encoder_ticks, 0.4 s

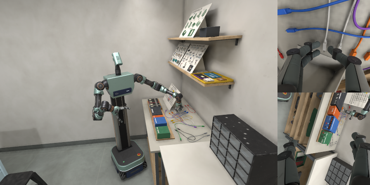R joints 16 18 121 77 -110 -53, 424 -115 1104, 0 76 -65, -9 64 76, 126, tips 0 -75 146, 12 74 147, -12 74 147. L joints -1 57 68 45 -87 66, 322 679 855, -24 20 -95, -15 -98 -16, 17, tips 0 18 145, 12 -16 146, -12 -16 147. Torso joints 789. Base. Camera 1614 -542 1800, -84 42 -35, 48 88 -8
2230,2253,3423,2924,801,1449,126,0,-75,146,12,74,147,-12,74,147,2034,2702,2820,2555,1062,2799,17,0,18,145,12,-16,146,-12,-16,147,789,0,0,2048

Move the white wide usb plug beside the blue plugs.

2230,2252,3422,2923,800,1449,126,0,-75,146,12,74,147,-12,74,147,2055,2669,2785,2517,1080,2781,17,0,18,146,12,-16,147,-12,-16,147,789,0,0,2048
